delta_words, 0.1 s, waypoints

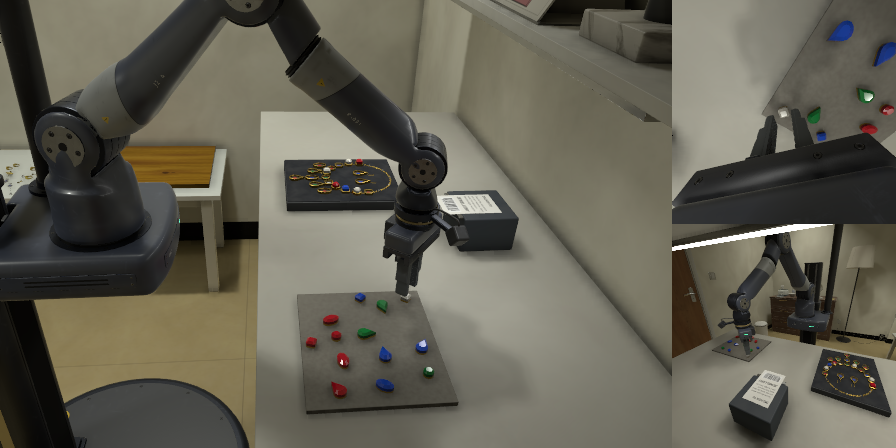R 144 564 758, 0 100 0, -56 0 -83, 23. Base. Camera 1428, 2 51 86, 100 -4 0

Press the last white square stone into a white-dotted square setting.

R down 4 tipaway 0 B500500500
